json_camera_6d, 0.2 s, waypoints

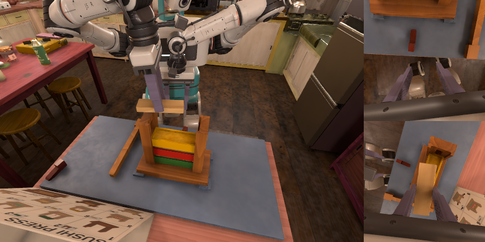R -63 -54 506, 11 74 66, -2 67 -74, 42. L -21 -63 758, -1 75 66, -100 -1 -1, 62. Base. Camera 582, 2 -75 -67
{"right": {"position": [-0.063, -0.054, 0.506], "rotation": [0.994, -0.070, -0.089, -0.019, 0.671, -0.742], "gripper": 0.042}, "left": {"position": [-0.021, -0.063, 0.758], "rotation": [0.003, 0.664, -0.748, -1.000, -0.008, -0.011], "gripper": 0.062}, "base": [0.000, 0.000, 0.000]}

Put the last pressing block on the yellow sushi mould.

{"right": {"position": [-0.030, -0.037, 0.501], "rotation": [0.981, 0.013, -0.195, -0.156, 0.654, -0.740], "gripper": 0.031}, "left": {"position": [-0.021, -0.063, 0.759], "rotation": [0.013, 0.666, -0.746, -1.000, -0.005, -0.022], "gripper": 0.062}, "base": [0.000, 0.000, 0.000]}
